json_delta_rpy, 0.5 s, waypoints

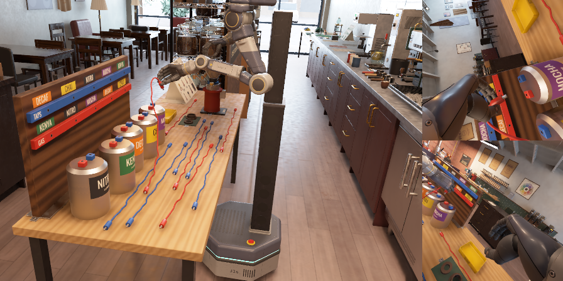R 290 -275 398, 37 31 -88, 78 41 47, 26, tips 15 26 124, 21 68 125, 4 67 125, -12 68 122, -28 70 109. L 441 181 323, 71 48 -51, -57 82 -2, 11, tips 14 -32 124, 20 -59 126, 4 -58 125, -13 -53 122, -27 -53 109. Base. Camera -84 1865 734, 14 -92 -37, -98 -17 4

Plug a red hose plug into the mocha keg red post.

{"right": {"position": {"x": 0.1, "y": 0.1, "z": 0.0}, "thumb": {"thumb_x": -0.1, "thumb_y": -0.1, "thumb_z": -0.6}, "index": {"index_x": 0.0, "index_y": 0.1, "index_z": 0.0}, "middle": {"middle_x": 0.0, "middle_y": 0.2, "middle_z": 0.1}, "ring": {"ring_x": 0.0, "ring_y": -0.1, "ring_z": 0.0}, "little": {"little_x": 0.1, "little_y": -0.2, "little_z": 0.0}}, "left": {"position": {"x": 51.2, "y": 23.1, "z": -36.6}, "rotation": {"roll": 8.5, "pitch": -9.6, "yaw": -4.5}, "grip": 0.00, "thumb": {"thumb_x": 3.8, "thumb_y": -30.7, "thumb_z": -13.0}, "index": {"index_x": -0.1, "index_y": 19.3, "index_z": -7.2}, "middle": {"middle_x": 0.3, "middle_y": 10.1, "middle_z": -3.9}, "ring": {"ring_x": -0.2, "ring_y": 3.2, "ring_z": -0.1}, "little": {"little_x": 0.0, "little_y": 0.5, "little_z": 0.0}}}
